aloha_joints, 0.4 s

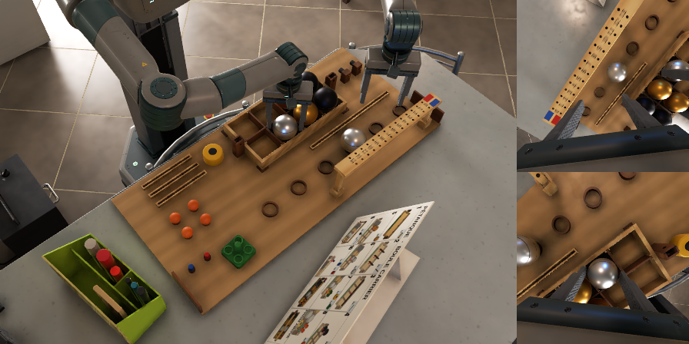R joints 84 9 -98 94 -97 82 -48, 558 54 970, 0 0 -100, -72 -69 0, 79. L joints 85 34 -79 77 83 -96 -4, 719 254 1072, 0 0 -100, -72 -69 0, 90. Torso joints 816. Base. Camera 1197 -598 2181, -40 34 -85, 65 76 0
[1.475, 0.593, -1.386, 1.342, 1.456, -1.679, -0.071, 0.71, 1.469, 0.161, -1.704, 1.645, -1.686, 1.429, -0.839, 0.62, 0.816, 0.000, 0.000, 0.000]

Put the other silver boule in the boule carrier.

[1.481, 0.517, -1.382, 1.340, 1.455, -1.693, 0.010, 0.71, 1.551, 0.239, -1.673, 1.754, -1.612, 1.468, -0.819, 0.62, 0.814, 0.000, 0.000, 0.000]
